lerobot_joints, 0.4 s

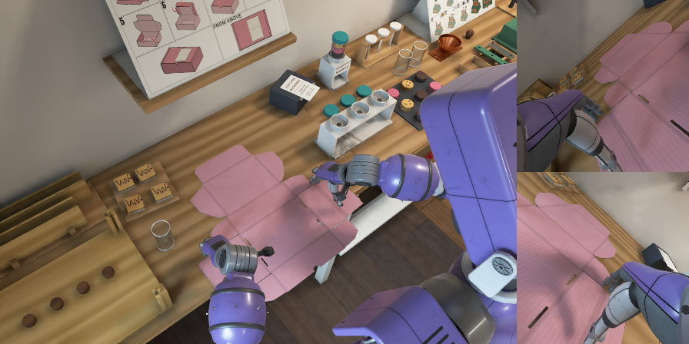R joints 39 35 -48 103 19 -75 43, 464 -152 34, -7 -8 -99, 99 6 -8, 90, tips 15 -4 124, 21 106 124, 4 96 125, -12 97 122. L joints 29 42 -34 106 25 -68 33, 457 223 38, -5 6 -100, -99 9 5, 88, tips 15 4 124, 21 -101 125, 4 -96 125, -12 -97 122. Torso joints 527. Base. Camera 25 455 1121, 46 -36 -81, -60 -80 2
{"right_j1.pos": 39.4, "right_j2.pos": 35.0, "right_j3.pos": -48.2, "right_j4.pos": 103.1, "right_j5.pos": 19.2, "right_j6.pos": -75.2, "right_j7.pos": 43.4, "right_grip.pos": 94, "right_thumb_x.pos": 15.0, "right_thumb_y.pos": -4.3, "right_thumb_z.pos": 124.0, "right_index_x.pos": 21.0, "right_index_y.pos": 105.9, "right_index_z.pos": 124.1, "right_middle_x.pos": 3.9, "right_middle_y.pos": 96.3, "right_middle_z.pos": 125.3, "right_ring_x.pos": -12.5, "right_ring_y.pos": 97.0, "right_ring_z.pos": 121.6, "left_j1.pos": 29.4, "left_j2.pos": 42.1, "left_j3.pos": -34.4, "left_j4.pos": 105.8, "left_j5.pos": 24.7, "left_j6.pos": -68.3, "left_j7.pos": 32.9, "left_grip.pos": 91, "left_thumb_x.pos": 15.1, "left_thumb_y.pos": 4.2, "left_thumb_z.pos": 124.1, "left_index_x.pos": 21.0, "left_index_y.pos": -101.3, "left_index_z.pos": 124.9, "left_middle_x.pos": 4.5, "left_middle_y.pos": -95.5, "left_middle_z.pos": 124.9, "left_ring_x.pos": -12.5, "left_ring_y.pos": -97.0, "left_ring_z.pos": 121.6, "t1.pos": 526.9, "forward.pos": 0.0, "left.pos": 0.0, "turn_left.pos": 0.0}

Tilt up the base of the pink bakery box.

{"right_j1.pos": 40.6, "right_j2.pos": 27.8, "right_j3.pos": -54.5, "right_j4.pos": 104.0, "right_j5.pos": 17.7, "right_j6.pos": -71.1, "right_j7.pos": 40.2, "right_grip.pos": 88, "right_thumb_x.pos": 15.1, "right_thumb_y.pos": -2.9, "right_thumb_z.pos": 124.8, "right_index_x.pos": 21.0, "right_index_y.pos": 96.1, "right_index_z.pos": 125.6, "right_middle_x.pos": 4.2, "right_middle_y.pos": 94.6, "right_middle_z.pos": 125.5, "right_ring_x.pos": -12.5, "right_ring_y.pos": 93.4, "right_ring_z.pos": 121.6, "left_j1.pos": 22.8, "left_j2.pos": 57.5, "left_j3.pos": -36.0, "left_j4.pos": 108.5, "left_j5.pos": 53.9, "left_j6.pos": -37.6, "left_j7.pos": 3.7, "left_grip.pos": 74, "left_thumb_x.pos": 15.3, "left_thumb_y.pos": -8.4, "left_thumb_z.pos": 124.2, "left_index_x.pos": 21.0, "left_index_y.pos": -104.6, "left_index_z.pos": 124.2, "left_middle_x.pos": 4.0, "left_middle_y.pos": -80.2, "left_middle_z.pos": 125.0, "left_ring_x.pos": -12.5, "left_ring_y.pos": -81.3, "left_ring_z.pos": 121.6, "t1.pos": 526.6, "forward.pos": 0.1, "left.pos": -0.1, "turn_left.pos": 0.0}
